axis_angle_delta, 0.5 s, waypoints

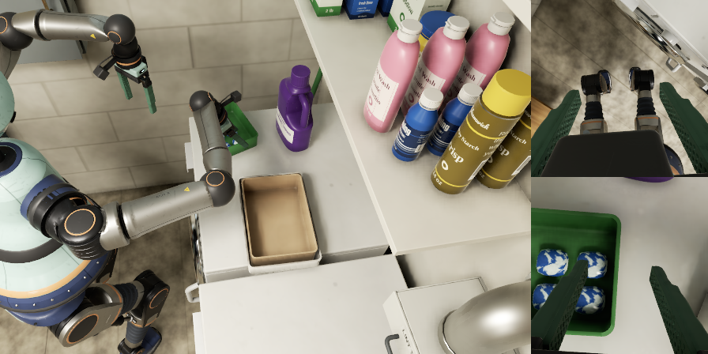R 598 -229 90, 44 -22 -87, -45 -89 0, 63. L 410 -33 275, 0 0 -100, 0 -100 0, 80. Camera -97 -762 1093, 50 30 -81, 57 -82 4

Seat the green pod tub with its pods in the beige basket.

right position: 0.3 0.1 -1.1; rotation: 0.02 -0.03 1.00 0.5; gripper: 8.0
left position: 0.0 0.0 0.0
